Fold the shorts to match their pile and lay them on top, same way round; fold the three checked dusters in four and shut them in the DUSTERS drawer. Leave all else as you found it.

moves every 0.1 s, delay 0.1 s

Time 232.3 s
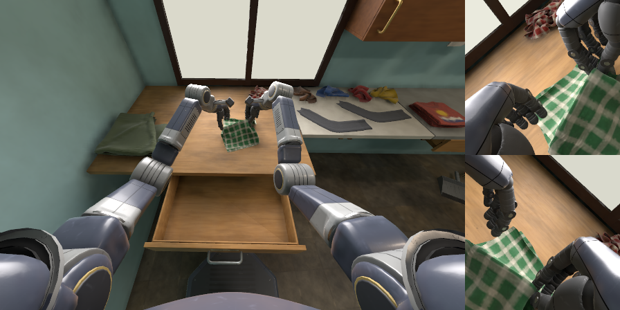C552 R522629396485599499462495592000t515540624i521555626m504554625r488548622l472549610e547605301 L492629391514599497470502405057t515490624i521417625m504417625r488417622l473414609e445604301 E500552

L503509496499496500500
L503512496499495501500
L502514497
L501514498500499500500
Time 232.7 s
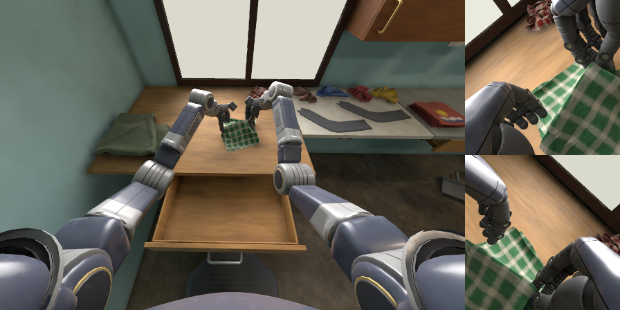C552 R522629396485599499462495592000t515540624i521555626m504554625r488548622l472549610e547605301 L493634390513599497476500403057t515490624i521417625m504417625r488417622l473414609e446606300 E500552

L500513499
L500514499
L500514499
L500513499
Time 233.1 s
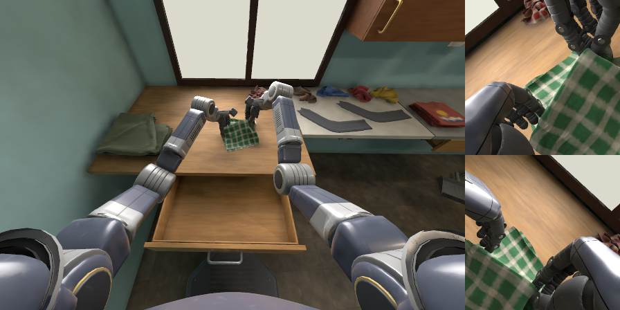C552 R522629396485599499462495592000t515540624i521555626m504554625r488548622l472549610e547605301 L494640390514599497476500403057t515490624i521417625m504417625r488417622l473414609e446608298 E500552

L500510499
L500507498
L500503499
hold
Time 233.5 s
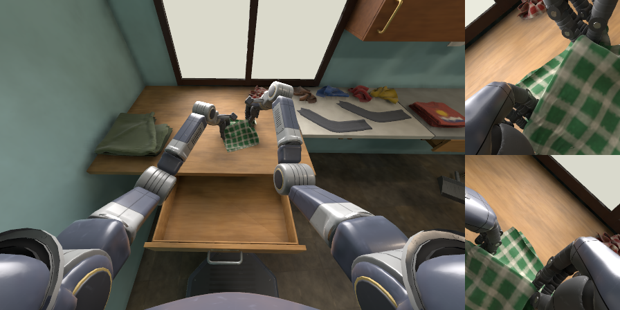C552 R522629396485599499462495592000t515540624i521555626m504554625r488548622l472549610e547605301 L494645390514599497476500403057t515490624i521417625m504417625r488417622l473414609e447610297 E500552

L500499499
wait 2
Lt500495500i500504500m500504500r500504500l500504500
Li500505500m500505500r500505500l500505500
Lt500495500i500505500m500505500r500505500l500505500
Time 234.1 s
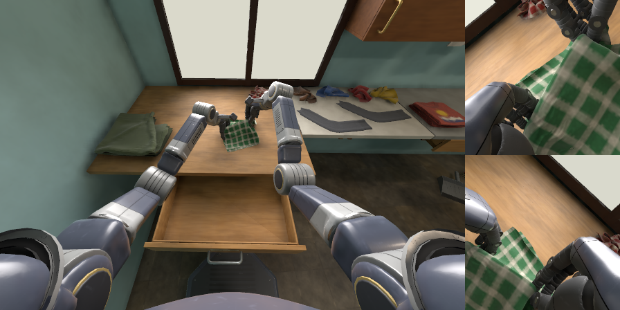C552 R522629396485599499462495592000t515540624i521555626m504554625r488548622l472549610e547605301 L494645390514599497476500403056t515489624i521417625m504418626r488417622l473415609e447610297 E500552

Lt500496500i500505500m500505500r500505499l500505500
Lt500496500i500505500m500505500r500506499l500505500
Lt500496500i500505500m500505500r500505500l500505500
Lt500496500i500505500m500505500r500505500l500505500
